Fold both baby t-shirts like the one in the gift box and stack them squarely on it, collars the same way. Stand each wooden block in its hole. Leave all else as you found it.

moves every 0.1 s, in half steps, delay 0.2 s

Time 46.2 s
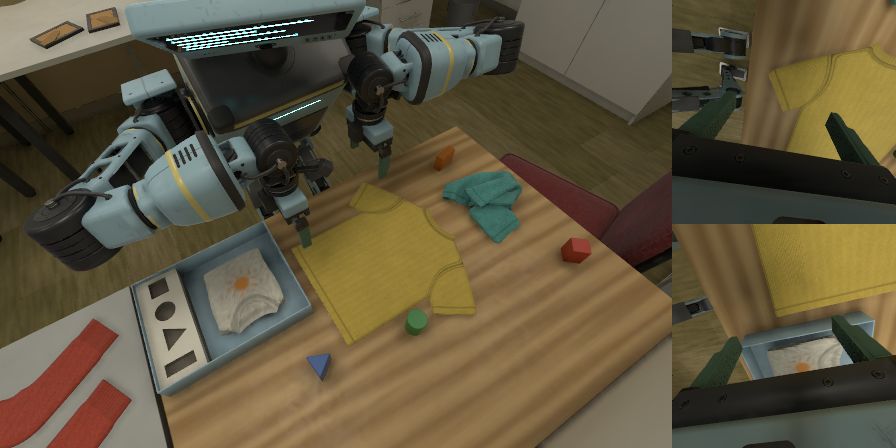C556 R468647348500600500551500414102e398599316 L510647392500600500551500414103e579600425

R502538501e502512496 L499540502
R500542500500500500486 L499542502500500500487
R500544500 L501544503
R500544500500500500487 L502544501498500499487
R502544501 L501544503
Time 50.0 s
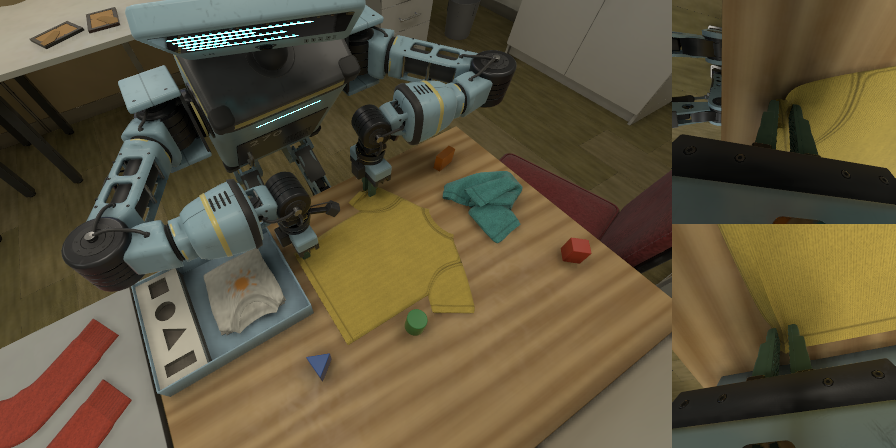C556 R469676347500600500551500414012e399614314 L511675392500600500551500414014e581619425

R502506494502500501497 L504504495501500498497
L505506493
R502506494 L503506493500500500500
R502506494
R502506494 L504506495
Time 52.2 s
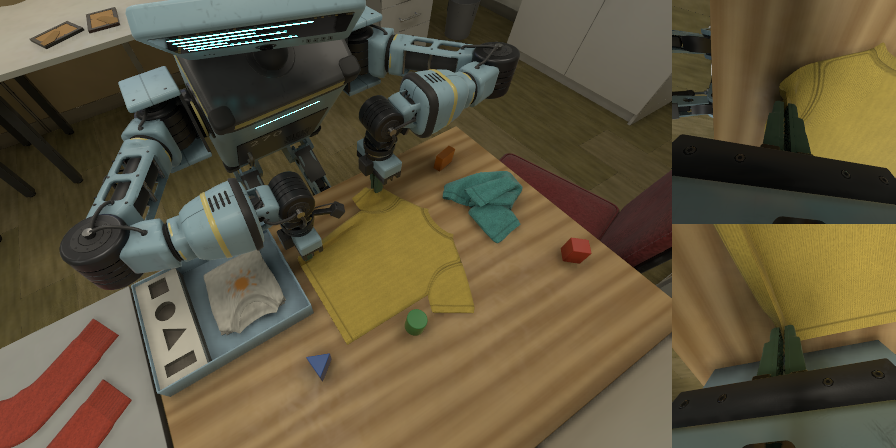C556 R472671343499600501551501414004e400612314 L516664384499600501551502414004e581613425

R507490490512500507500 L521474466514500508500
R507492490514500508500 L522478464516500509500e491492485
R507494490516500509500 L522484464514500508500e491490485
R506496492516500509500 L522490464514500508500
R504500491514500508500 L521496466514500508500
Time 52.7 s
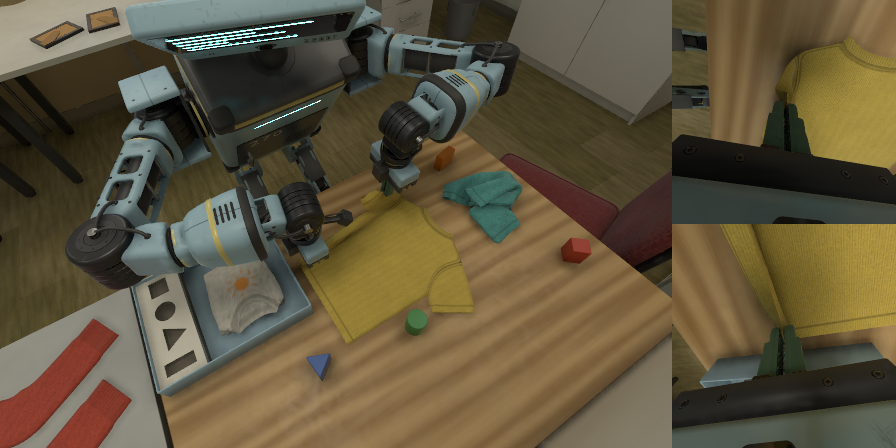C556 R474668340492599512551514415004e402612314 L521657375492599513551515415004e580611423

R504502491514500508500 L521502466514500508500
R507502490514500508500 L519510465514500508500
R507502490516500509500 L521514466514500508500
R506504492516500509500 L520516467514500508500
R503504493514500508500 L518516468514500508500e481498472
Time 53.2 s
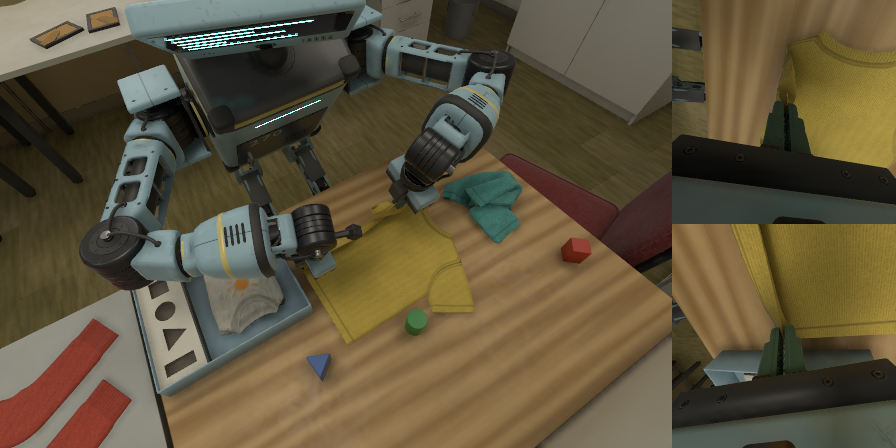C556 R475668337483595527549532419004e407615315 L527657365483595528548532419003e575613416

R502504494512500507500e516502503 L517518470513500505500e480488474
R502504494512500507500 L515516474511498505500e482498477
R502504496510500507500 L514518478510500507500e483510480
R501508498508500506500 L512522481508500506500
R503508497508500506500 L512522481509500504500
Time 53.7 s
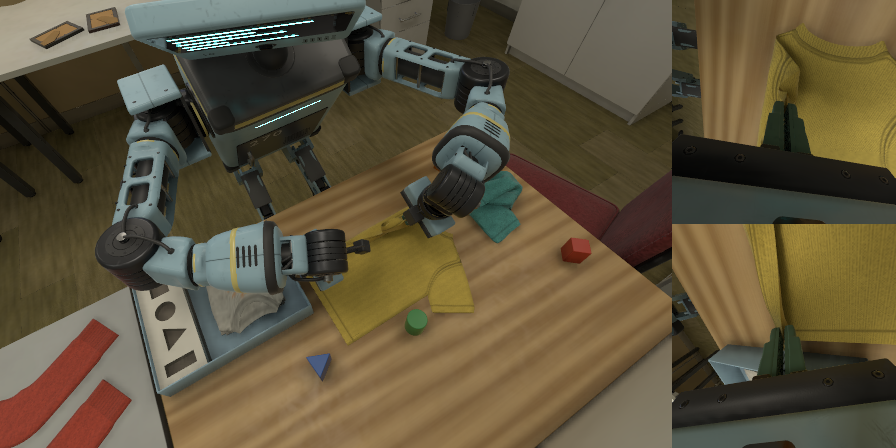C556 R476669335477590538546544423004e411616315 L531661358478590538546544423003e571613410

R501508498508500506500 L509526484509500504500e481508479
R501508498507500505500 L509528484507500505500e482498481
R500508500505500504500 L508524486505500504500e484504482
R500506500506500502500 L507520490504500502500e487512486
R500506500504500502500 L504520495504500502500e491512492
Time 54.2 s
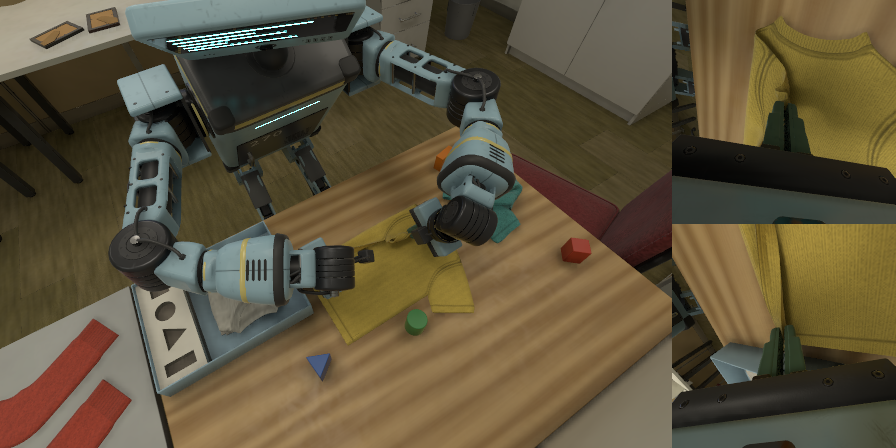C556 R477671335473586544544552427004e414619316 L534668353473585545544552427003e566615404

L502510496
R500502500
hold
R500500500502500501500
R500500500
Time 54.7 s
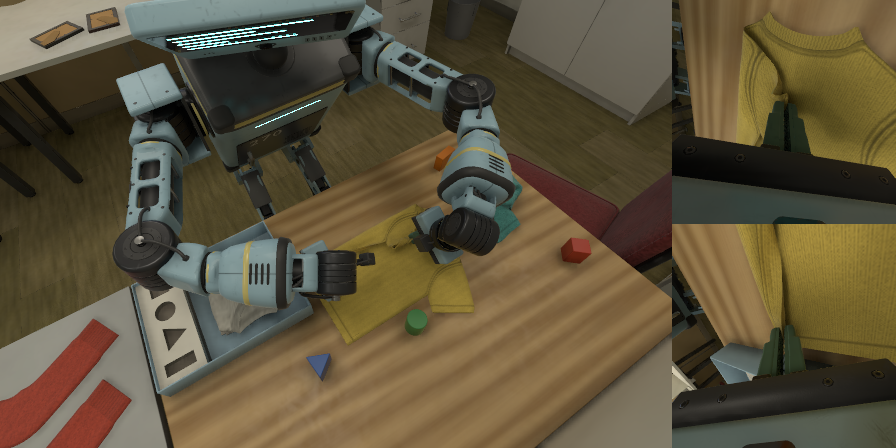C556 R477672335472584546543554428004e415620316 L535671352472584547543554428003e564617402

hold
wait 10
L500500500500500500510
R500500500500500500505 L500500500500500500506
R501498498 L501500498
R501498498500502500506 L501498498500500500504
